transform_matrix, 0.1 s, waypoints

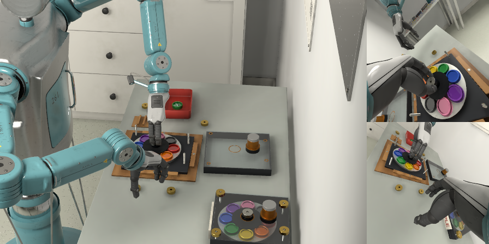R 445 -247 93, 0 0 -100, 58 81 0, 70, tips 15 4 125, 24 89 126, 6 89 125. L 427 2 66, 1 -1 -100, -16 99 -1, 20, tips 15 -28 125, 24 -64 126, 6 -63 125. Base. Camera 690 -1465 1150, -10 82 -57, 99 12 -1
right matrix: -0.814 0.581 -0.001 0.445 0.581 0.814 0.003 -0.247 0.002 0.002 -1.000 0.093; gripper: 0.070; thumb: 0.015 0.004 0.125; index: 0.024 0.089 0.126; middle: 0.006 0.089 0.125
left matrix: -0.987 -0.161 0.011 0.427 -0.161 0.987 -0.007 0.002 -0.010 -0.009 -1.000 0.066; gripper: 0.020; thumb: 0.015 -0.028 0.125; index: 0.024 -0.064 0.126; middle: 0.006 -0.063 0.125
base: 0.000 0.000 0.000

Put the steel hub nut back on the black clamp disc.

right matrix: -0.814 0.581 0.000 0.446 0.581 0.814 0.004 -0.249 0.003 0.003 -1.000 0.094; middle: 0.006 0.090 0.125
left matrix: -0.998 -0.069 0.004 0.427 -0.069 0.998 0.000 0.001 -0.004 0.000 -1.000 0.066; gripper: 0.005; thumb: 0.015 -0.035 0.123; index: 0.023 -0.060 0.124; middle: 0.006 -0.062 0.125
